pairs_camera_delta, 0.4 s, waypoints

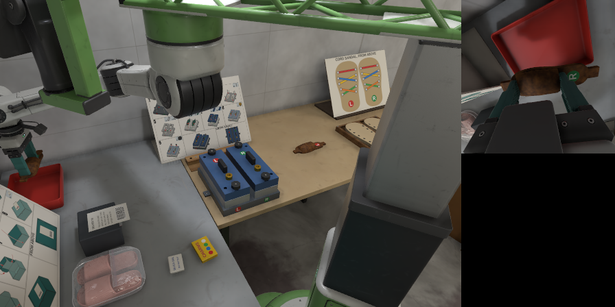R -660 35 960, 0 82 58, -21 -57 80, 71. Base. Camera 717, 1 -81 -58

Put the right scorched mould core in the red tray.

position x=-49 y=+62 z=+29 rotation rx=+0.5 ry=-10.6 rz=-7.5 grip=-10 | base forward=+0 left=+0 turn_left=+0.0
